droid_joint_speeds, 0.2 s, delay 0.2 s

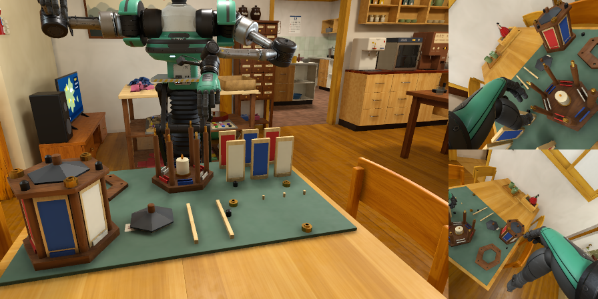R joints 79 72 -40 109 89 -90 14, 443 -302 558, 0 1 -100, 94 35 1, 96, tips 15 -12 123, 21 106 124, 4 106 125, -13 107 122, -28 104 102. L joints 55 50 -71 121 32 -77 66, 450 118 245, 0 2 -100, -100 6 1, 33, tips 16 -23 125, 24 -71 125, 6 -71 125, -10 -40 66, -21 -39 60. Torso joints 370. Base. Camera 1429 157 468, -94 3 -34, 3 100 0

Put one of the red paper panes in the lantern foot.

[0.04, -0.07, -0.02, 0.02, -0.05, -0.05, 0.06, 0.00, 0.000, 0.000, 0.000, 0.000, 0.000, 0.000, 0.000, 0.000, 0.000, 0.000, 0.000, 0.000, 0.000, 0.000, 0.000, -0.03, 0.08, 0.02, 0.02, 0.03, 0.09, -0.01, 0.65, 0.000, 0.000, 0.000, 0.000, 0.000, 0.000, 0.000, 0.000, 0.000, 0.000, 0.000, 0.000, 0.000, 0.000, 0.000, 0.000, -0.014, -0.167, 0.17]
